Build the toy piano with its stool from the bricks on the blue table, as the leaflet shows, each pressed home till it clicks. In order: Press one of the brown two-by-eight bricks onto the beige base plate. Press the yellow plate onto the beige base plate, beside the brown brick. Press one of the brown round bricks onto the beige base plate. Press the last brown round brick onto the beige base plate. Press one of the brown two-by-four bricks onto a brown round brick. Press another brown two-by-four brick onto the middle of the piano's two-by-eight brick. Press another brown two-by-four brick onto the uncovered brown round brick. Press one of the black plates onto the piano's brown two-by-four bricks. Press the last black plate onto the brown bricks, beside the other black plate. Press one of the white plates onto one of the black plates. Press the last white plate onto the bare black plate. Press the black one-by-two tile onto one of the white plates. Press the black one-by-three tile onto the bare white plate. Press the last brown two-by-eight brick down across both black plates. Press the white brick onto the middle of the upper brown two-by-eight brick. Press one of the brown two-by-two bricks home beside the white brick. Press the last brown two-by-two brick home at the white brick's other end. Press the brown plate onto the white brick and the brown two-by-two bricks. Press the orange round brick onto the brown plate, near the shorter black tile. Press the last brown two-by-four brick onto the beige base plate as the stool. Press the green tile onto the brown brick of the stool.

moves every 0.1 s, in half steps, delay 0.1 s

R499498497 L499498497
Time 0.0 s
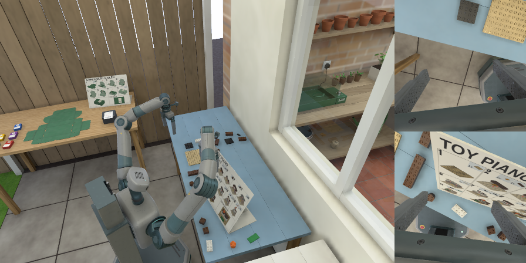C537 R501787540500600500560500420128e496737456 L428789643500600500560500420128e353751616

R499496497 L499496497
R499492497e503496503 L499490497e504494501
R499486497e503488503 L499484497e504486501
R499476497e503478503 L501474496e504476501
R499468497e501470503 L500468496e504470501
R501460498e501462503 L499458497e504462501
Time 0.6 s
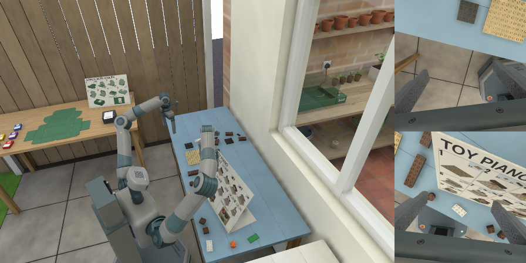C537 R501785540500600500560500420128e496735456 L428787643500600500560500420128e353749616

R501452498e501456503 L499452497e504454501
R501444498e501450503 L499444497e506448500
R500438496e500448504 L501436498e507444498
R500434496e500448504 L501432498e510444497
R499440497e500448504 L499438497e507446498
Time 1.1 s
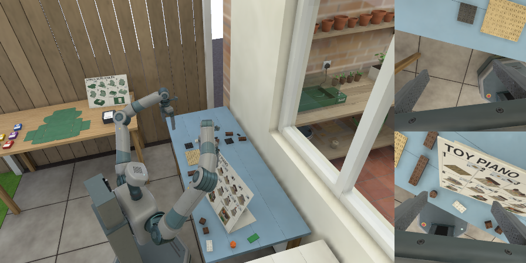C537 R501773540500600500560500420128e495723457 L428775643500600500560500420128e354736616

R499442497e500450504 L500442496e506448500
R499446497e500450504 L500446496e504448501
R499446497e503450503 L499444497e506448502
R500446496e503448503 L499444497e504448501
R500446496e503448503 L499444497e506446502
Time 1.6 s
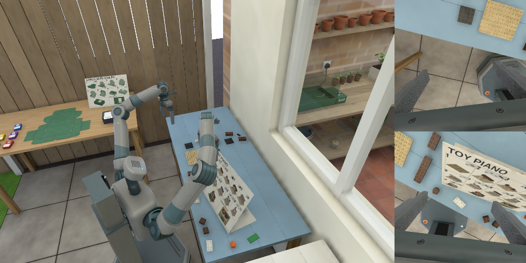C537 R501762540500600500560500420128e495714457 L428765643500600500560500420128e354727616

R500446496e503448503 L501446496e504446501
R499444497e503448503 L501444496e504446501
R501444498e500448504 L501442496e506446500
R501444498e500448504 L499444497e504448500
R499446497e501450503 L499446497e504448501
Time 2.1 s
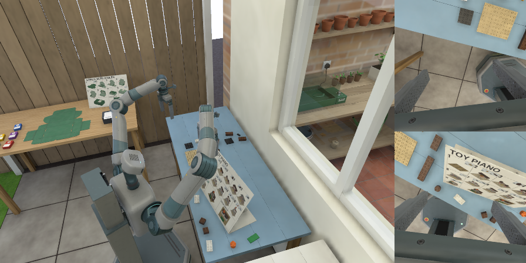C537 R501751540500600500560500420128e495702457 L429753643500600500560500420128e354716616

R499448497e503450503 L499448497e504448501
R500446496e503450503 L499444497e504448501
R500446496e503450503 L500444496e506448500
R500446496e501450503 L500444496e506448500
R499446497e501450503 L500446496e506448502
